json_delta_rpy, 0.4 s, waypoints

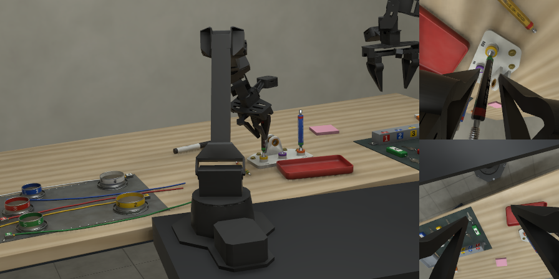R 286 -41 255, -3 -1 -100, -3 100 -1, 66. L 532 226 90, 14 -41 -90, 93 37 -3, 29. Camera -1266 807 638, 93 -22 -28, -25 -97 -4

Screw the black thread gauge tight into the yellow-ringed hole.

{"right": {"position": {"x": 0.1, "y": 0.0, "z": -0.1}, "rotation": {"roll": -0.1, "pitch": 0.1, "yaw": 0.0}}, "left": {"position": {"x": -3.5, "y": -4.4, "z": 4.9}, "rotation": {"roll": -0.5, "pitch": 0.2, "yaw": 36.7}}}
